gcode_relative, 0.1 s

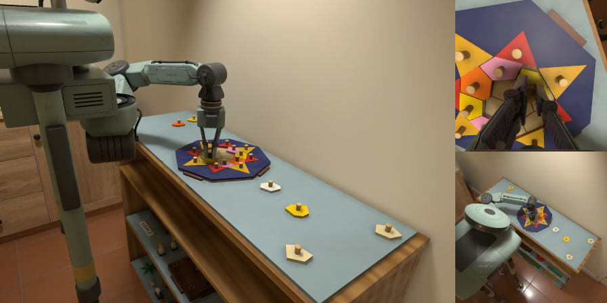R 527 20 55, 0 0 -100, -88 47 0, 11. Base. Camera 71 -745 457, 52 75 -41, 84 -55 5

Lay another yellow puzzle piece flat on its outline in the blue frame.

G91 G1 X0.0 Y0.0 Z0.0 A0.0 B0.0 C0.5 S0.0
